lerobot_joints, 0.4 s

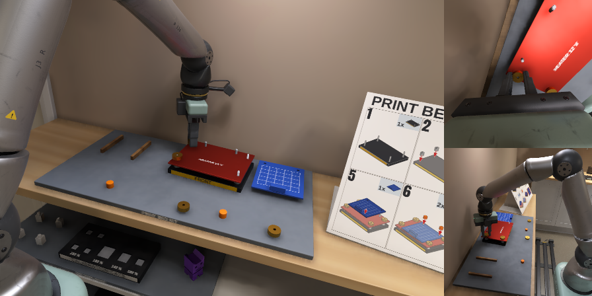R joints 11 23 -5 102 2 55 44, 524 -129 911, 0 0 -100, -87 -49 0, 22. Torso joints 424. Camera -142 -354 1261, 87 18 -46, 25 -96 9
{"j1.pos": 11.2, "j2.pos": 23.3, "j3.pos": -4.7, "j4.pos": 101.6, "j5.pos": 2.4, "j6.pos": 55.4, "j7.pos": 44.1, "grip.pos": 20, "t1.pos": 423.8}

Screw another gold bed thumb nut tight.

{"j1.pos": 10.8, "j2.pos": 23.3, "j3.pos": -5.2, "j4.pos": 101.6, "j5.pos": 2.6, "j6.pos": 55.4, "j7.pos": 46.1, "grip.pos": 0, "t1.pos": 423.8}
